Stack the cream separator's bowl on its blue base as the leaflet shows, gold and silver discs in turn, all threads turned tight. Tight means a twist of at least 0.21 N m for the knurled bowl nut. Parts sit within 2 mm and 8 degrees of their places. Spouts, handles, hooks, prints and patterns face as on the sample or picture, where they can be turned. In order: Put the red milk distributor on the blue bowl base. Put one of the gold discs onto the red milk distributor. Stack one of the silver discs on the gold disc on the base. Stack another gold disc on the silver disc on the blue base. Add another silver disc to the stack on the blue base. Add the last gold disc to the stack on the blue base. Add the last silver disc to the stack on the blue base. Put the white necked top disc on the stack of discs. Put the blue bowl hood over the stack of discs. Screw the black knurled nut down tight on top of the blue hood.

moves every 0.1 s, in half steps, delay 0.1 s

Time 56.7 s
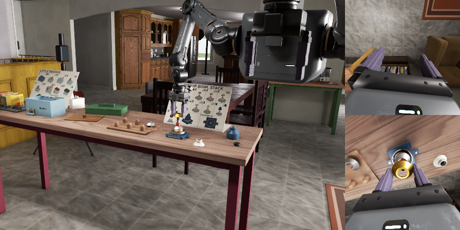C514 R514599623500600500582500443055e529458648 L558520404500600500582500443094e616455453

R500556500
R500548500
R500536500
R500526500
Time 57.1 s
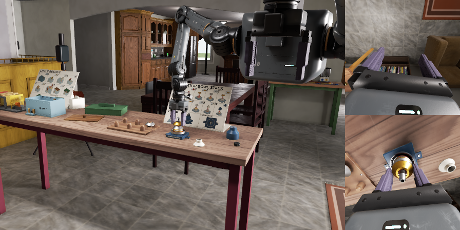C514 R514611623500600500582500443055e519470649 L558520404500600500582500443094e616455453

R500520500500500500511
R500512500
R500506500
hold
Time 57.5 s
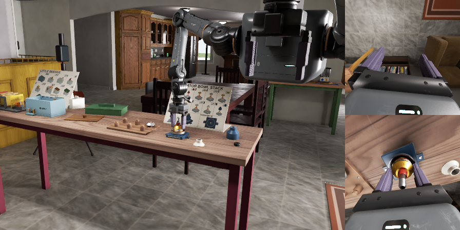C514 R514614623500600500582500443055e517473648 L558520404500600500582500443094e616455453

hold
hold
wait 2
R500476500e522482504
R500452500500500500504e540458506
